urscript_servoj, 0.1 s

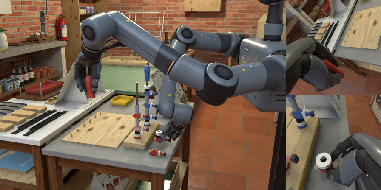R joints 106 12 -122 85 -80 81 40, 453 -48 39, 55 -16 -82, -50 -85 -17, 4, tips 16 33 123, 25 61 124, 6 45 63, -14 42 57. L joints 72 49 -32 69 88 -86 -26, 701 207 341, 0 1 -100, -55 83 0, 14, tips 17 -34 123, 25 -63 124, 6 -65 124, -14 -61 121. Torso joints 610. Base. Camera 520 1105 586, 2 -96 -29, -100 -2 0
servoj([1.8438, 0.2083, -2.1348, 1.4865, -1.4025, 1.4107, 0.7001]) # right
rq_move(245) # right
set_thumb([0.016, 0.033, 0.123]) # right
set_index([0.025, 0.061, 0.124]) # right
set_middle([0.006, 0.045, 0.063]) # right
set_ring([-0.014, 0.042, 0.057]) # right
servoj([1.2598, 0.8510, -0.5633, 1.2071, 1.5330, -1.4994, -0.4481]) # left
rq_move(217) # left
set_thumb([0.017, -0.034, 0.123]) # left
set_index([0.025, -0.063, 0.124]) # left
set_middle([0.006, -0.065, 0.124]) # left
set_ring([-0.014, -0.061, 0.121]) # left
set_torso([0.610])
set_base([0.000, 0.000, 0.0000])

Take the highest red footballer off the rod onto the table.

servoj([1.7666, 0.2160, -2.1016, 1.4495, -1.4774, 1.4392, 0.6996]) # right
rq_move(255) # right
set_thumb([0.019, 0.043, 0.120]) # right
set_index([0.024, 0.051, 0.120]) # right
set_middle([0.006, 0.045, 0.064]) # right
set_ring([-0.014, 0.043, 0.057]) # right
servoj([1.2587, 0.8517, -0.5629, 1.2096, 1.5333, -1.4993, -0.4468]) # left
rq_move(255) # left
set_thumb([0.020, -0.051, 0.117]) # left
set_index([0.024, -0.052, 0.120]) # left
set_middle([0.006, -0.056, 0.121]) # left
set_base([0.000, 0.000, 0.0001])
